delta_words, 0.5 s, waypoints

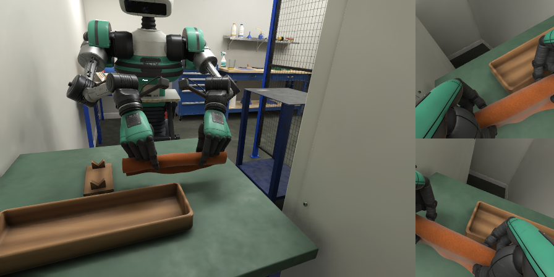R -121 280 522, 28 96 9, 27 1 -96, 14, tips 15 27 125, 15 66 126, 7 45 62, -10 42 56, -22 42 51. L -5 281 554, -27 96 -8, -26 1 97, 13, tips 16 -27 124, 15 -64 126, 7 -45 63, -10 -43 56, -22 -41 51. Base. Camera 1215, 2 37 93, 100 -5 0

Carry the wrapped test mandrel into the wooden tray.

R up 35 away 1 tipaway 0 close 14t505543480i509457477m500500501r500500500l500500500 L right 1 up 35 tipaway 0 close 13t504459482i508542478m500500501r500499500l501501501 B500500500
